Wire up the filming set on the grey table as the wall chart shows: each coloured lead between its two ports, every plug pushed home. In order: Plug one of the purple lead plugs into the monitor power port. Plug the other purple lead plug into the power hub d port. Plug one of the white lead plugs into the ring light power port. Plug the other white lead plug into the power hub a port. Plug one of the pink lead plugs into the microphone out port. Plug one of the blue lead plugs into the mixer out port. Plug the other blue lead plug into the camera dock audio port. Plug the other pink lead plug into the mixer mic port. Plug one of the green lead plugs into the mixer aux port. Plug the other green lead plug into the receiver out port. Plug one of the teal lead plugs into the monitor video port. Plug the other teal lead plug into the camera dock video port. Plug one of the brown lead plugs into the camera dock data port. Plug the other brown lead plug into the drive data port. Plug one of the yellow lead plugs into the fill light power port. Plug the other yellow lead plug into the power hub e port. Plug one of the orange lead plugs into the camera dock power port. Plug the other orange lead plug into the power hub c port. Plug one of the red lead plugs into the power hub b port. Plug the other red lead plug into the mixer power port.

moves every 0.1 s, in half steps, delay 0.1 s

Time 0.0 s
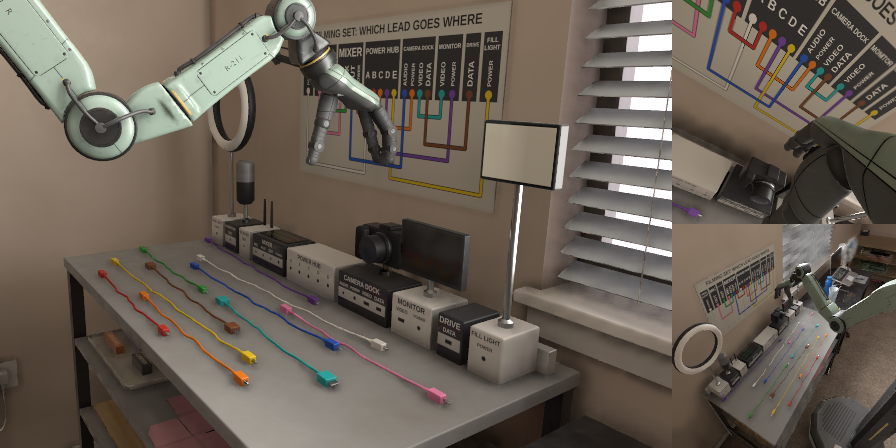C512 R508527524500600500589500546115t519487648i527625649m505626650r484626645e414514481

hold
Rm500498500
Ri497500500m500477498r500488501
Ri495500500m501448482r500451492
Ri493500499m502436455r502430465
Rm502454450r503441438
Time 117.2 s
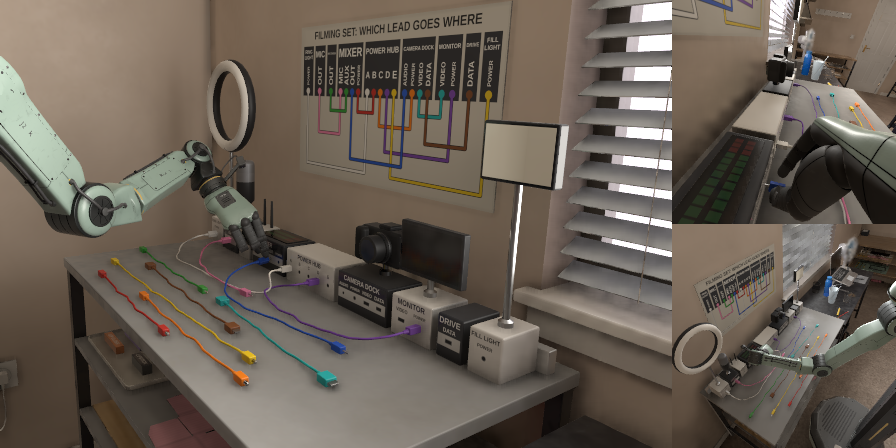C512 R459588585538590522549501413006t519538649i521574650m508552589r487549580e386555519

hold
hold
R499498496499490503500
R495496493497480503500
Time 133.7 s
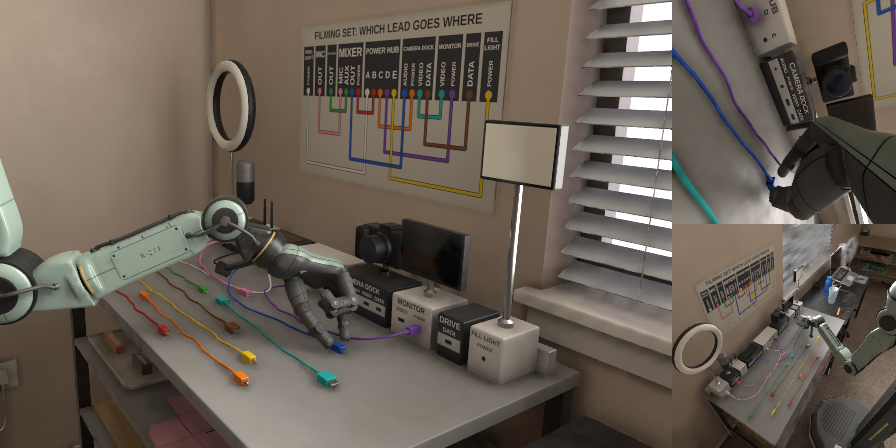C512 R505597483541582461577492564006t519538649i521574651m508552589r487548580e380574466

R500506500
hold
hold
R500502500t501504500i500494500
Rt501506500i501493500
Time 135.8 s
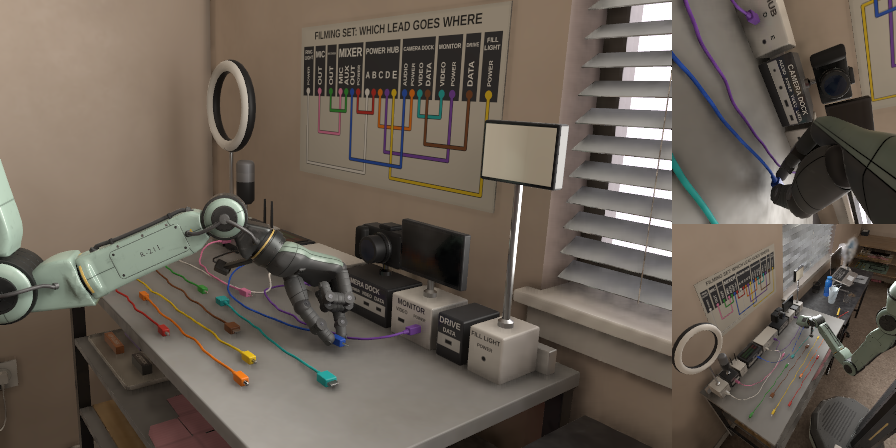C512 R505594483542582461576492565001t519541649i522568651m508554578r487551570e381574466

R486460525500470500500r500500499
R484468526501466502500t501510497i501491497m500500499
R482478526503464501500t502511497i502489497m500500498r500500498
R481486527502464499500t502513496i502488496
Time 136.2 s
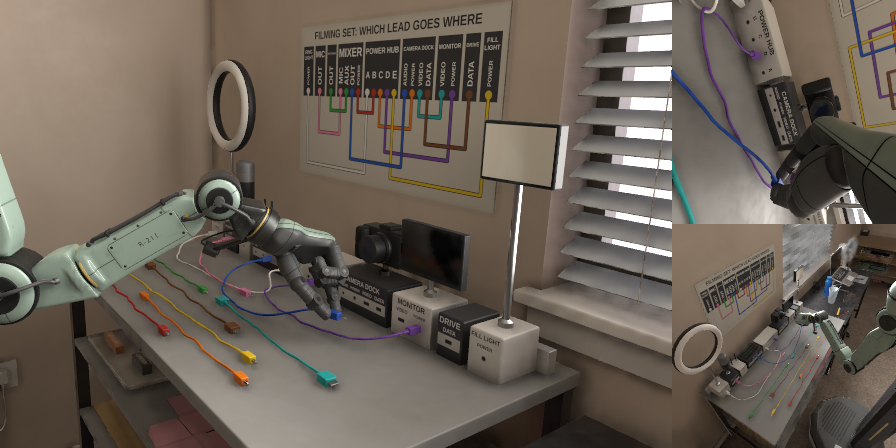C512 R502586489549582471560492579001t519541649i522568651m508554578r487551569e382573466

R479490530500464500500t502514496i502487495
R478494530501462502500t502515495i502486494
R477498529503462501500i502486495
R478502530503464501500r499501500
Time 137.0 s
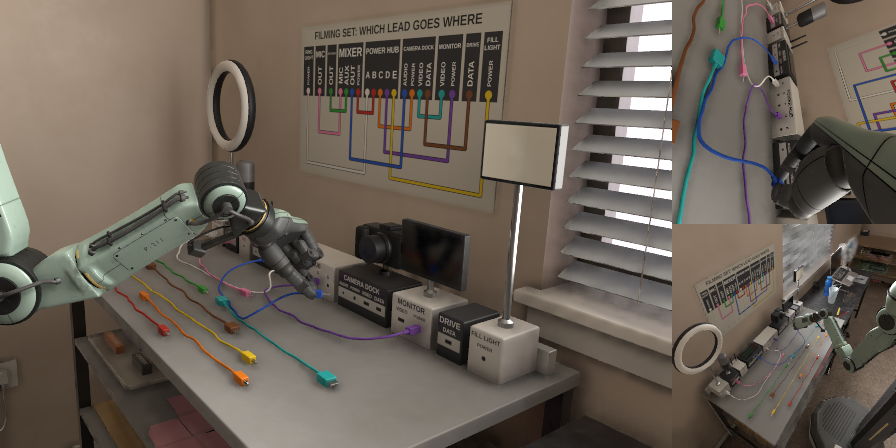C512 R492583504557582502509492599000t518542648i522568650m508554576r486552568e384573464

R490502530501462502500
R495506526501462502500
R501506525501464502500
R507508528501464502500
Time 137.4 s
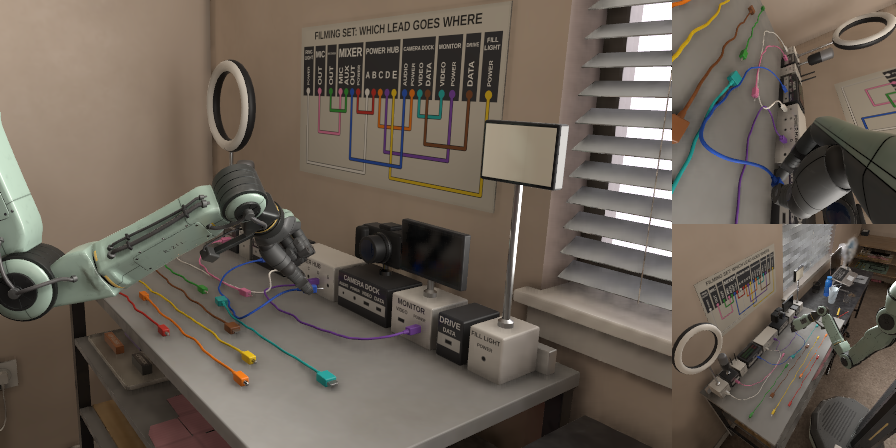C512 R490584511553582519480491598000t518542648i522568650m508554576r486552568e391571465

R512510530501464502500
R519516531501466502500
R528522532501468502500
R531526531501476502500
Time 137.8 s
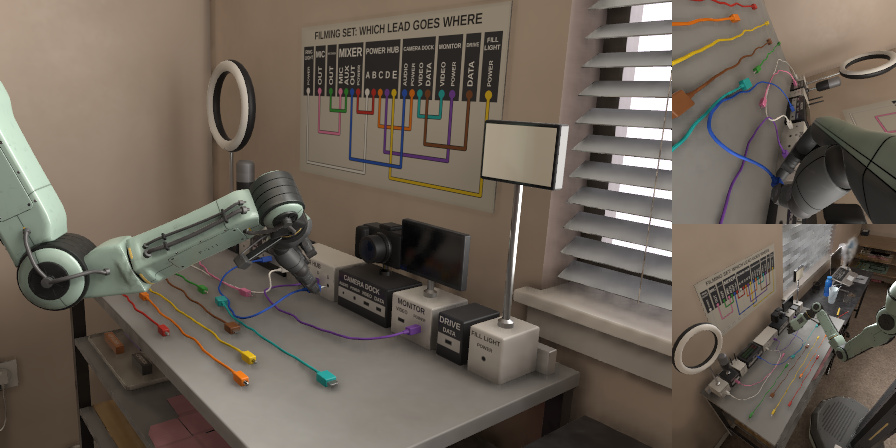C512 R492587519546583533454490588000t518542648i522568650m508554576r486552568e403567466

R529526525
R520518518500498500500
R507506508
Rt503513497i502488496
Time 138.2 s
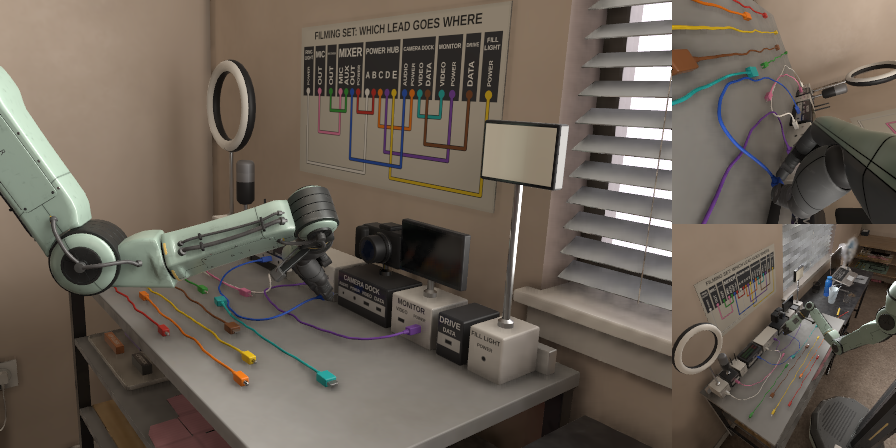C512 R498592524541583538445489583000t518542648i522568650m508554576r486552568e412562469

Rt502508498i501492498
Rt503507498i501494498
R503502501500498500500t502508498i501492498
R509502505
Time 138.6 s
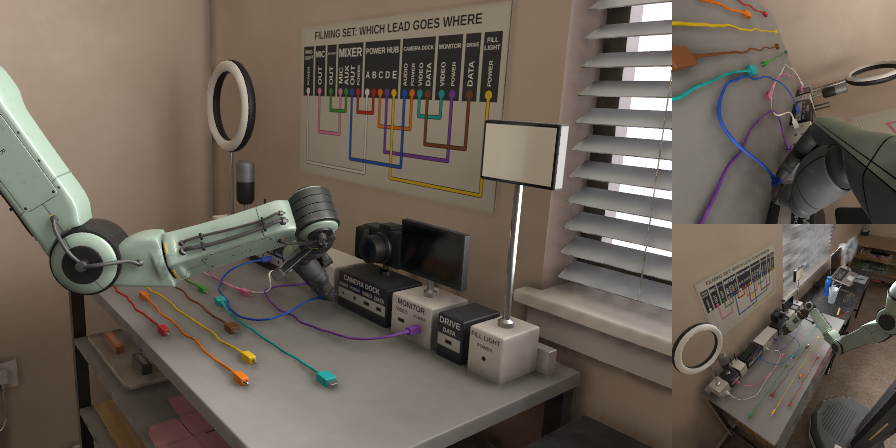C512 R498592525541583538445489583001t519542649i521569651m508554576r486552568e412562469

R514500507
R513500510
R510500509
R509500507
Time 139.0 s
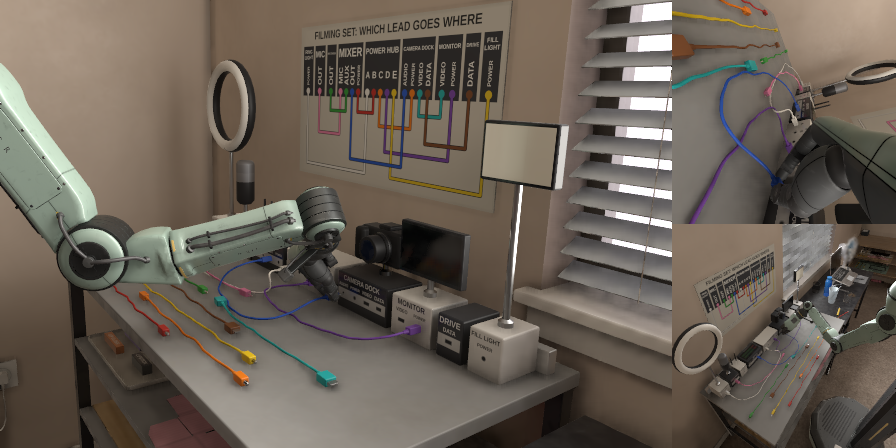C512 R501592526541583538444489582001t519541649i521569651m508554576r486552568e415560469

R509498505
Rt502510497i502490496
R503502501t501512497i502488496
Rt500514496i502487495
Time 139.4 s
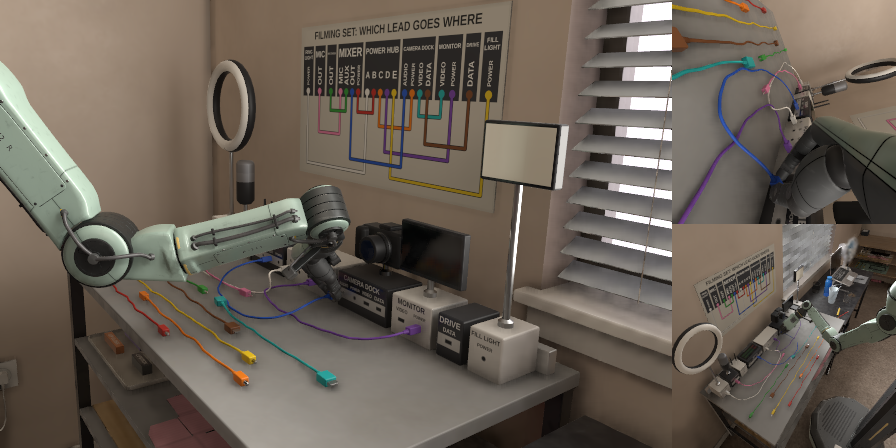C512 R502592527541583538444489582001t520541649i522568651m508554576r486552568e416559470

Rt500515495i502485495
Rt501516495i503483494
R503500503t502524491i505475490
R506500504t502528489i505471487
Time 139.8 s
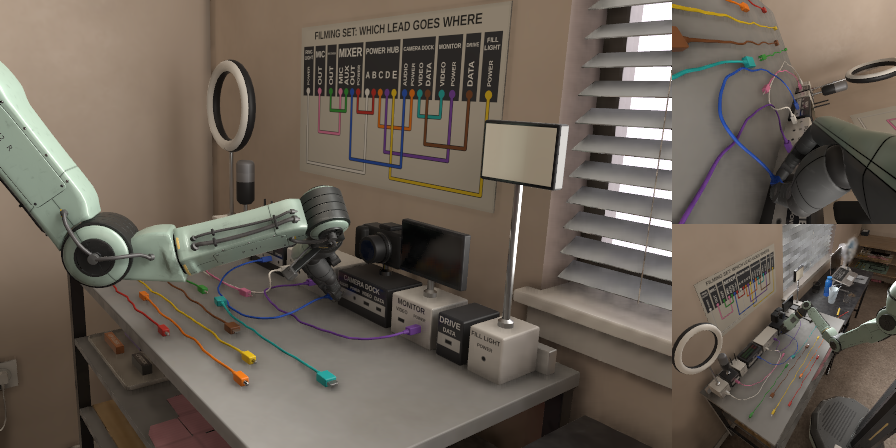C512 R502592527541583538444489582000t520542649i522569651m508554576r486552568e416559470

R509502507t502529488i506470486
R512502508
R511500506500498500500
R512500508
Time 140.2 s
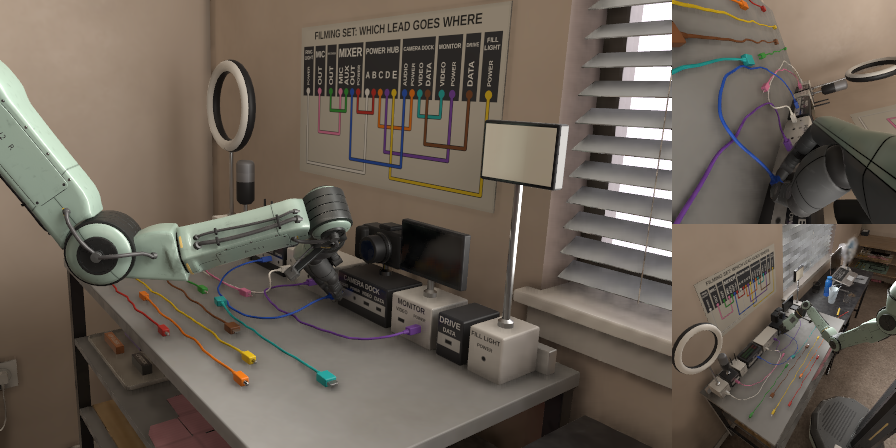C512 R503592528540583538444489582000t520543648i522568651m508554576r486552568e417559470

R515502511
R516504513
R515502511501500497500
hold
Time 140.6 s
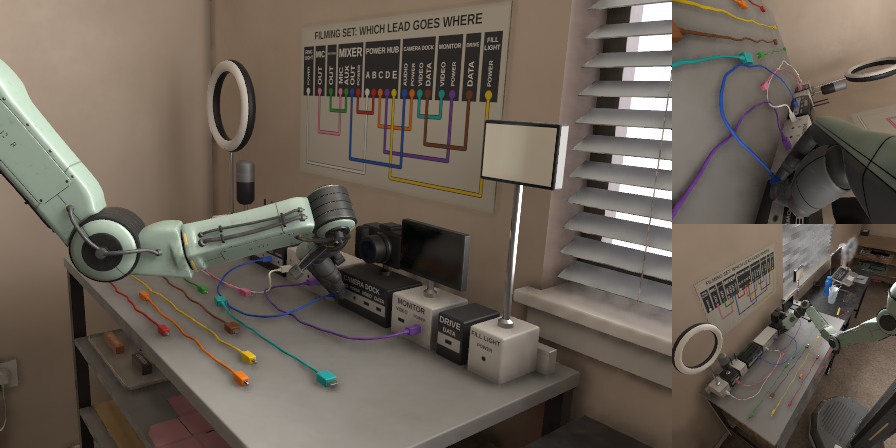C512 R504592529540583539443489582000t521543648i522568650m508554576r486552568e419557471

hold
R506502504t502526490i505473488
R503502501t501522492i504477490
R497502499500502500500t501519493i504479492
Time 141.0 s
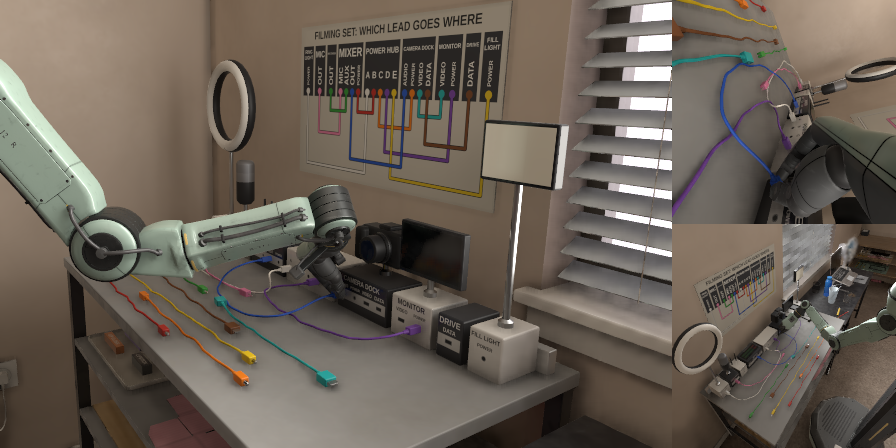C512 R504592529540583539443489582000t521543648i522568650m508554576r486552568e419558471

R495502498t501517494i503481493
Rt501516495i503483494
Rt502514496i502485495
R497500499
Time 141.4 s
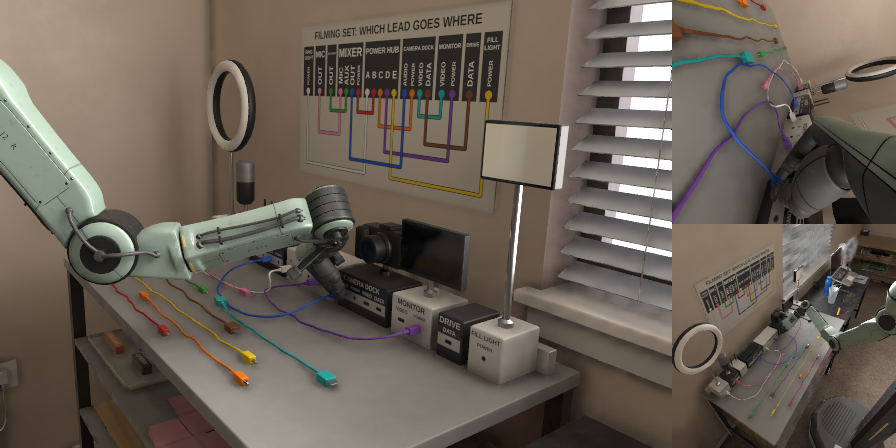C512 R504592528541583539444489582000t519542649i522568651m508554576r486552568e418558471

hold
Rt502510497i502489496
Rt500504499i500496499
R500500500t500499500i499500500
Ri500501500
R497496499t500499500
R497494497t500499500i500501500
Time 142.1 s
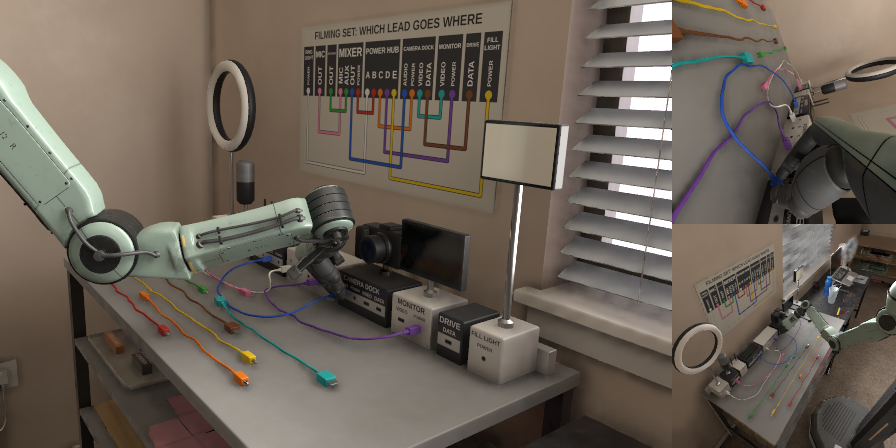C512 R504592528540583539444489582003t519540649i521570651m508554576r486552568e418558471

R496490495t500497500i499503500
R491486495t500496499i499505499
R488484492t500498500m500500502r500499503
R487484490t501500500m500500505r500499506
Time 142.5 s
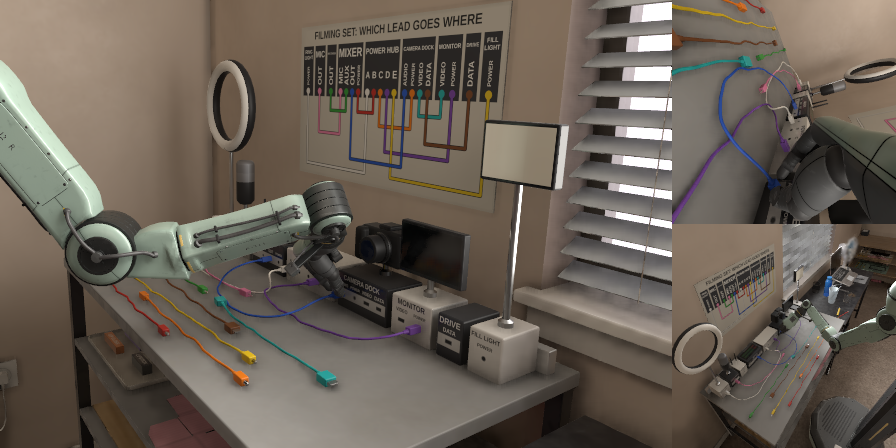C512 R502590527541583538444489582007t519537649i521572651m508554576r486552568e417559470

R486484491500502500500t501502500i500501500m500499505r500499506
R478488500500508500500i500499500m500499508r501499506
R470494512500516500500t500501500m500500505r501498505
R462496519499522498500m500501505r501498505
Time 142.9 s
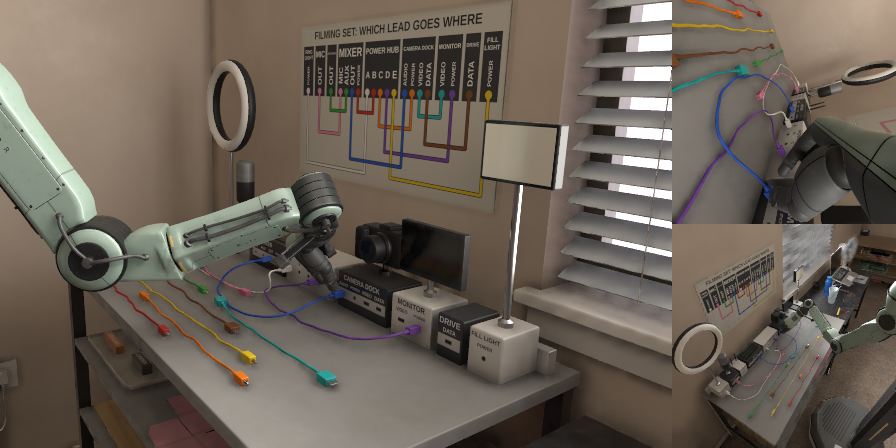C512 R499587526542583537446490584007t519538648i521575650m508553582r486550574e413561469

R459494521499528498500m500500503
R459494523500532500500m500500503
R461496522500534500500
R462498519499534498500m500500502
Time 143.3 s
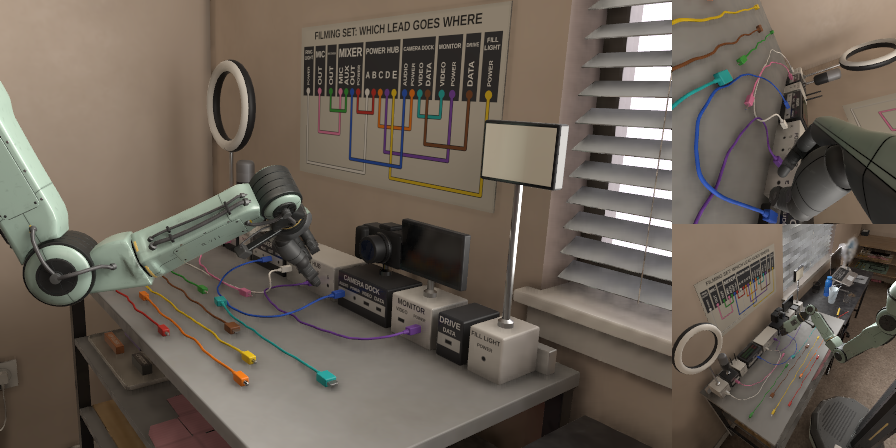C512 R491586530549583527465490593006t519538649i521574650m508553588r487548579e399568470

R464498518501534497500
R465498520501534497500
R467498520499536498500
R468500517500536500500
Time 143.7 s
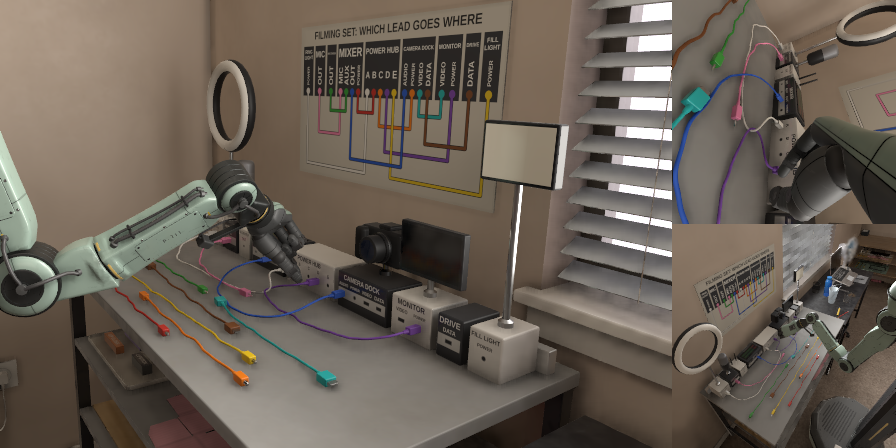C512 R482585534555583510495491599006t519538649i521574650m508553590r487548579e382573470

R469500519500534500500
R471500518499534498500
R471500518499534498500
R469502519500534500500
